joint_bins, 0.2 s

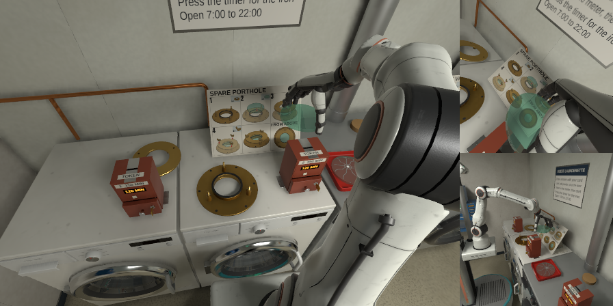R joints 29 10 95 20 64 -86, 626 -174 1123, 3 1 -100, 92 38 3, 136, tips 21 -18 174, 31 155 174, 6 155 175, -17 150 172, -39 146 146. Torso joints 519. Base. Head -6 46. Camera 22 148 1587, 69 -7 -72, -10 -99 0

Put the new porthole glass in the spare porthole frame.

128 128 128 128 128 128 255 128 128 128 128 128 128 128 128 128 128 128 128 128 128 128 128 126 169 128 128 128
